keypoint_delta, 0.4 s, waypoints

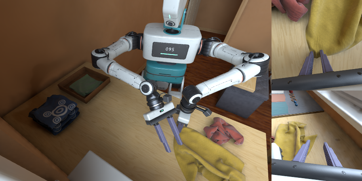R 155 563 243, 39 62 -68, -87 0 -50, 50. L 238 676 390, 3 100 -1, -42 0 -91, 24. Base. Camera 690, 0 71 70, 100 0 0

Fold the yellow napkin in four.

R500500500 L501502500504500510495500492 B500500500
